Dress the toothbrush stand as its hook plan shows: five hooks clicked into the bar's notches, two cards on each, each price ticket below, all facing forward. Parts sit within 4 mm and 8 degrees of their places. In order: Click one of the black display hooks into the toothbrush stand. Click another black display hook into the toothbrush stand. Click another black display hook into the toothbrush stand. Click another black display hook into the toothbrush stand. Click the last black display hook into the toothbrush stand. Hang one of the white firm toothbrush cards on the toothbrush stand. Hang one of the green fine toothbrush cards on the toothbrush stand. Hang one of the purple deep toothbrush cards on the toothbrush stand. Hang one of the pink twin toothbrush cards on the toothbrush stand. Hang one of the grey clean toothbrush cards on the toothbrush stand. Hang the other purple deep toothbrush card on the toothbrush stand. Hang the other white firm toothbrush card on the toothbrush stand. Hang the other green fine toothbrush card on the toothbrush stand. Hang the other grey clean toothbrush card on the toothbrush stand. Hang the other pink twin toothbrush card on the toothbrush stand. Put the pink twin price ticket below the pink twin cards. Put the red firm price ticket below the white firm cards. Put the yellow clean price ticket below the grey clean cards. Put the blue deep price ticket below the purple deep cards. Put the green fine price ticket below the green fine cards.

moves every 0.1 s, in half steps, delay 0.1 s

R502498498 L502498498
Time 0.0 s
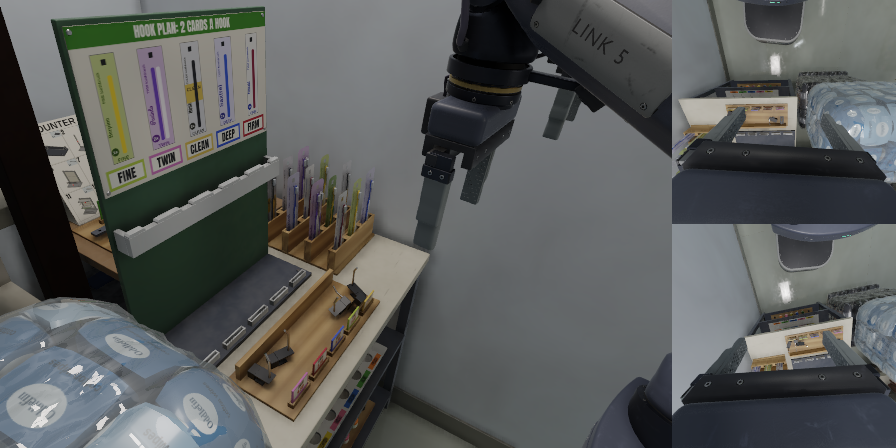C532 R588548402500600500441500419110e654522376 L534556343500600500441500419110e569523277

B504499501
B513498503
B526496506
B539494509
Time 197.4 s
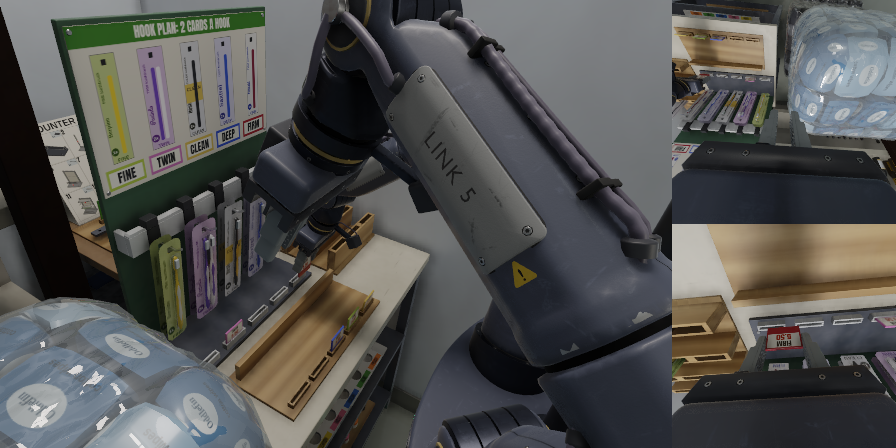C532 R490656449473595515450500413049e550548400 L488561333465592520450500414017e544544261

R487540529
R493528509
R496512502
hold
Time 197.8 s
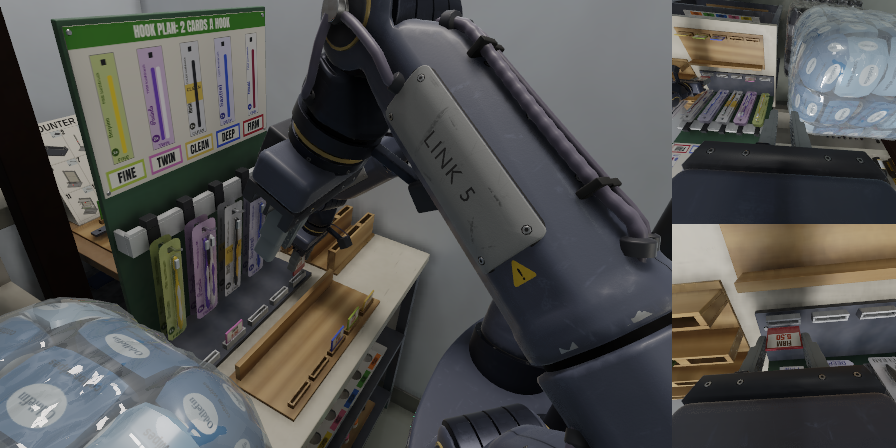C532 R487663457473595515450500413049e544554407 L488561333465592520450500414017e544544261

hold
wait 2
R502508500
R502516500
R502522500
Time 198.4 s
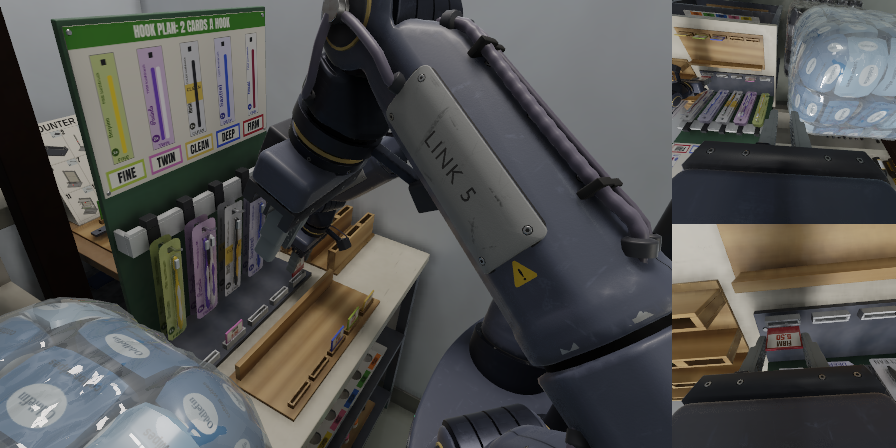C532 R487664457473595515450500413049e543555408 L488561333465592520450500414017e544544261

R502524500
R502524500
R502520500
R502510500
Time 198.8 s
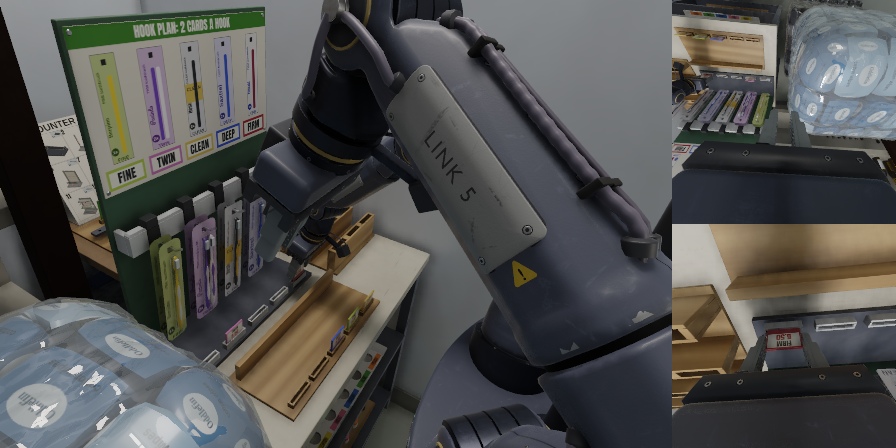C532 R487670457473595515450500413049e541557409 L488561333465592520450500414017e544544261

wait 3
R502500498
hold
hold
R502502500500500500514
R502502500500500500512
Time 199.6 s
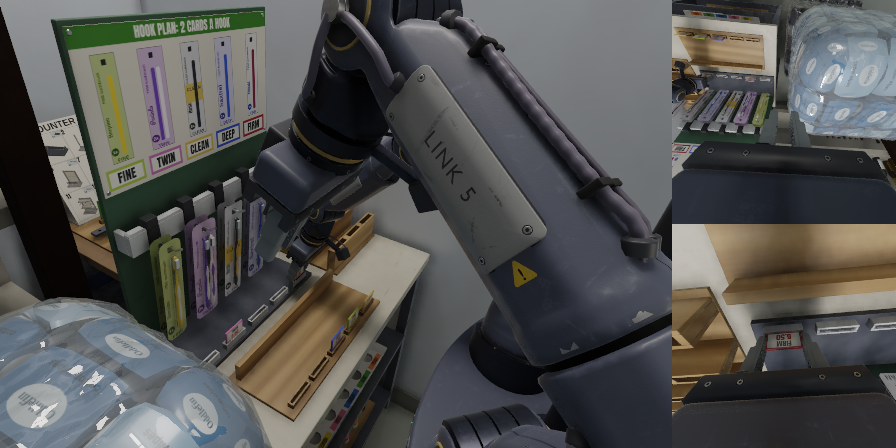C532 R487671457473595515450500413049e541558410 L488561333465592520450500414017e544544261

hold
hold
R500498500
hold
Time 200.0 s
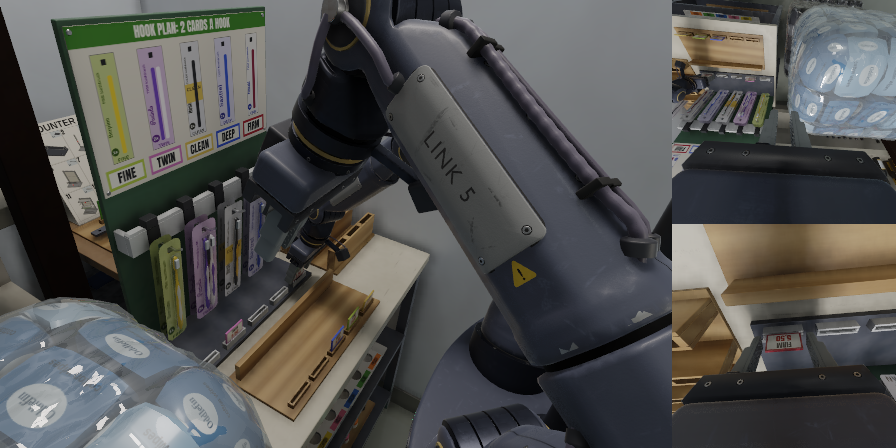C532 R487671457473595515450500413061e541558410 L488561333465592520450500414017e544544261

R504488498
R508474497
R517454492
R528436485
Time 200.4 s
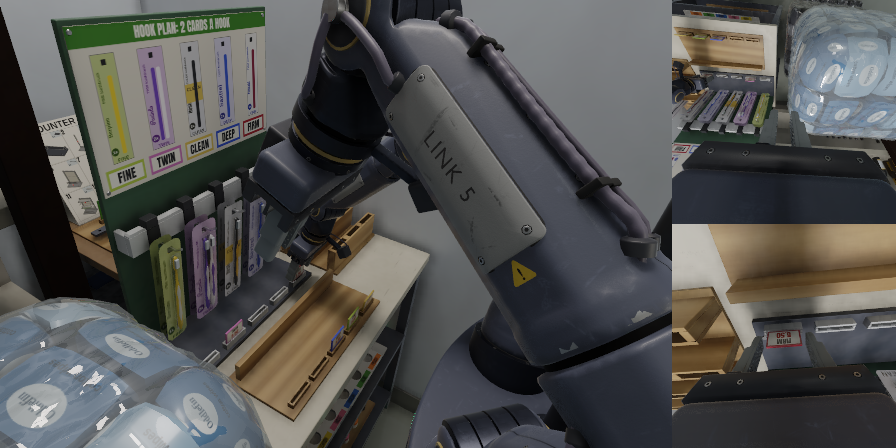C532 R487668456473595516450500413061e542557409 L488561333465592520450500414017e544544261

R547438476
R570458465502502502500
R591478455504502504500e567446476
R597488451503500506500e572450485
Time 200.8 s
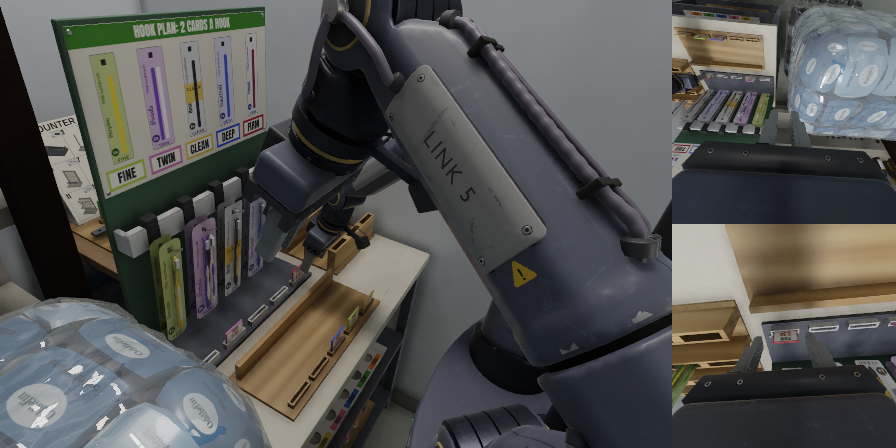C532 R499658450472595517450500414061e552546404 L488562333465592520450500414017e544544261

R595494453503500506500
R597494453504500504500
R597494453504500504500
R597494451502500504500
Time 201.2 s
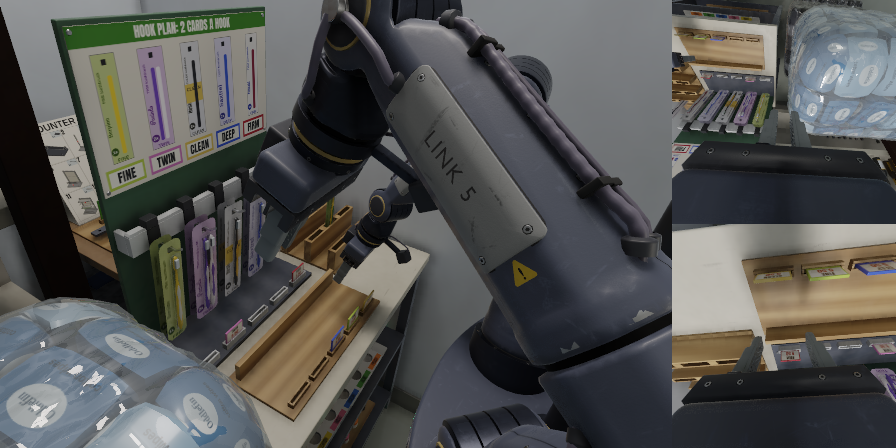C532 R518656441468593519450500414061e568537403 L488561333465592520450500414017e544544261

R587504458502500504500
R566520466502500504500
R538532484
R510534497
